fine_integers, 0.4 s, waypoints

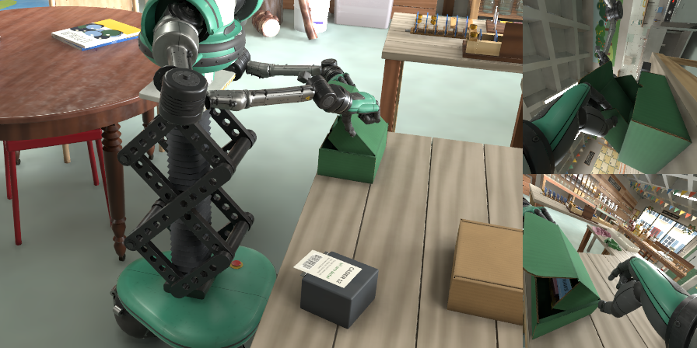R 490 -127 968, 15 38 -92, 65 66 38, 29, tips 15 16 125, 15 78 125, 6 43 74, -10 40 66, -21 39 60. L 425 90 918, 68 -59 -44, 23 74 -63, 0, tips 16 -37 123, 17 -53 124, 6 -45 63, -10 -43 56, -22 -42 51. Base. Camera 669 -1776 1710, -23 85 -48, 96 27 3
48950,-12748,96825,11180,28634,6467,2940,1472,1614,12475,1527,7778,12539,608,4330,7425,-957,4038,6585,-2098,3940,5986,42514,8967,91805,-665,21603,-9114,0,1565,-3734,12291,1666,-5299,12368,637,-4468,6279,-1002,-4328,5579,-2188,-4232,5060,0,0,0

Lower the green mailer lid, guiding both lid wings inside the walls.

47000,-10542,99376,14325,29977,3679,3860,1530,953,12475,1527,8374,12539,630,4326,7403,-962,4055,6576,-2162,3937,5909,42536,8904,91732,-651,21607,-9184,0,2075,-4803,11956,1850,-4258,11942,634,-4464,6259,-1020,-4302,5601,-2151,-4233,5050,-2,8,-1
